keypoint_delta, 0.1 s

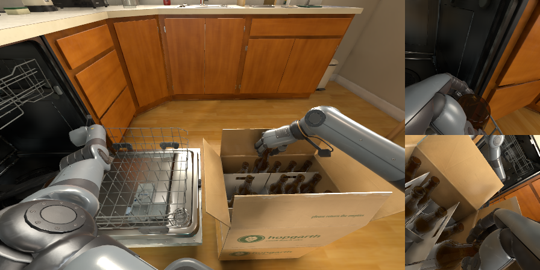R 249 454 401, 3 97 25, -100 0 10, 21, tips 17 28 123, 25 67 124, 6 63 124, -13 42 57. L -600 578 682, 19 62 76, 98 -7 -18, 49, tips 17 -15 124, 26 -79 125, 6 -82 124, -14 -43 56. Base. Head 24 42. Camera 994, 0 67 74, 100 0 0

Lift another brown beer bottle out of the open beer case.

R499498500486500502515500499t504530489i499485495m500486494r500500500 L500500500486502502515500497t504467492i499514498m500519495r500500500 B500500500 E499501
